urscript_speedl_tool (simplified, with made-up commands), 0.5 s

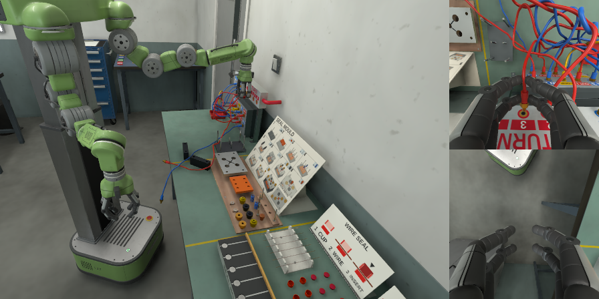R -294 633 606, 0 100 0, 94 0 35, 27, tips 18 -21 147, 18 21 146, -18 22 146, -18 -21 146. L 132 489 1367, 1 100 0, -27 0 96, 2, tips 18 7 147, 18 -10 148, -18 -10 146, -18 13 146. Base. Camera 756, 3 52 85, 100 -6 0

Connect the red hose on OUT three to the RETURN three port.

right: speedl(in_tool([0.000, 0.000, 0.000, 0.00, 0.00, 0.00]), a=5)
right: rq_move(202)
right: set_thumb([0.000, 0.000, 0.000])
right: set_index([0.000, 0.000, 0.000])
right: set_middle([0.000, 0.000, 0.000])
right: set_ring([0.000, 0.000, 0.000])
left: speedl(in_tool([-0.028, -0.003, 0.016, 0.00, 0.00, 0.00]), a=5)
left: rq_move(255)
left: set_thumb([0.000, 0.000, 0.000])
left: set_index([0.000, 0.000, 0.000])
left: set_middle([0.000, 0.000, 0.000])
left: set_ring([0.000, 0.000, 0.000])
set_base([0.000, 0.000, 0.000])
